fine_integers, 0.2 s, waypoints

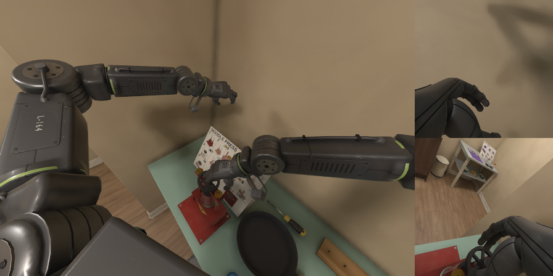R 332 90 381, 0 2 -100, -18 98 2, 36, tips 12 15 104, 20 64 105, 6 64 106, -9 34 56, -18 33 50. L 622 178 507, 62 -2 -79, -33 90 -28, 41, tips 12 -13 105, 20 -66 106, 5 -66 105, -8 -34 55, -18 -33 50. Base. Camera 129 35 799, 65 29 -70, 41 -91 0
33246,9004,38057,-2836,31283,256,3637,1230,1483,10440,2004,6360,10521,578,6398,10551,-864,3405,5551,-1820,3282,5008,62191,17804,50742,-5362,24309,-2092,4080,1244,-1258,10475,1953,-6568,10554,547,-6629,10539,-839,-3357,5533,-1809,-3252,5011,0,0,0

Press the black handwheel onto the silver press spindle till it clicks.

done
